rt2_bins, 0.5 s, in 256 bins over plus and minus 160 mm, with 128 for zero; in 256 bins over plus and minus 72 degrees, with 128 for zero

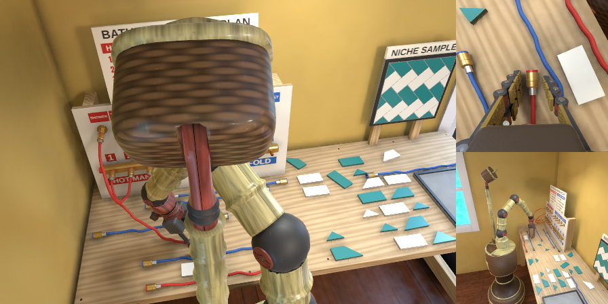R 468 99 28, -12 -38 -92, -83 55 -12, 38. Base. Camera -318 268 1057, 73 -27 -62, -37 -93 -3

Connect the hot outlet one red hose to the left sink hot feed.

0 127 127 126 128 128 128 255 128 128 128
